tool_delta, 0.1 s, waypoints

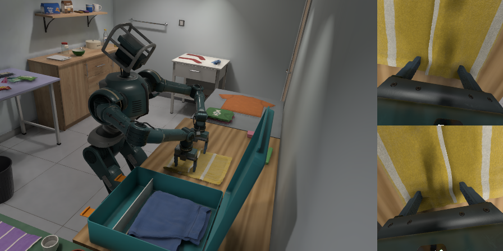R 57 846 1202, 5 99 10, 94 -1 -35, 92. L 122 847 1391, -4 99 -10, -93 0 36, 92. Base. Camera 1646, 4 45 89, 100 -9 0

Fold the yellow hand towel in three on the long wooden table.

R502500485499500500496 L502500485501500500497 B500500500
